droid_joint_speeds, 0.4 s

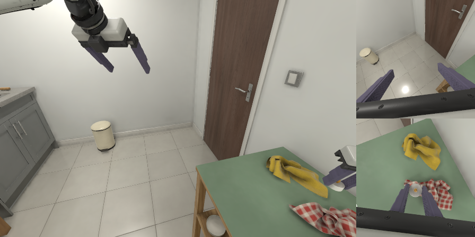R joints 80 80 -74 100 -102 79 35, 496 -483 990, 33 -9 -94, -26 -97 0, 36. L joints 129 31 -104 68 -82 69 29, 681 200 1303, 70 -11 -71, -16 -99 0, 128. Torso joints 387. Base. Head 3 28. Camera 161 4 1385, 88 4 -47, 4 -100 0

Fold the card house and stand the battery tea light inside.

[0.00, 0.00, 0.00, 0.00, 0.00, 0.00, 0.00, 0.78, 0.00, 0.00, 0.00, 0.00, 0.00, 0.00, 0.00, 0.00, 0.000, 0.000, 0.000, -0.594, 0.00, 0.00]
